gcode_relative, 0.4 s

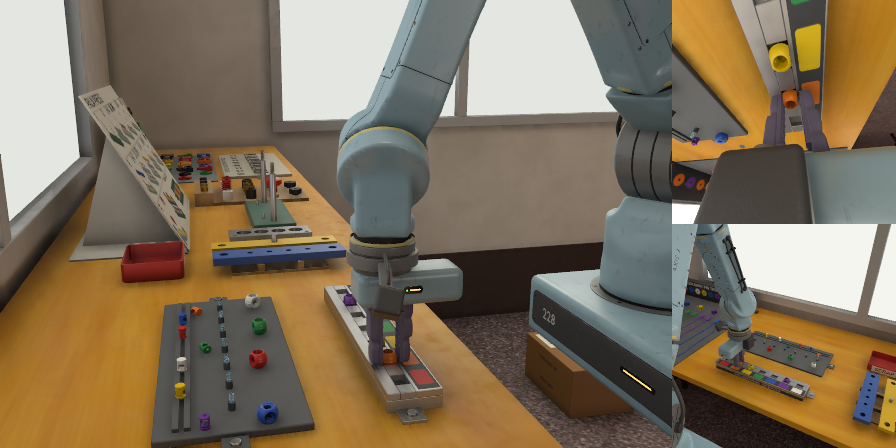R 452 92 32, 0 0 -100, -100 0 0, 16. Base. Camera 626 693 321, -20 -95 -24, -98 21 -1

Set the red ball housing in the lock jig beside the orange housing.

G91 G1 X0.0 Y0.0 Z0.0 A0.0 B0.0 C0.0 S28.3
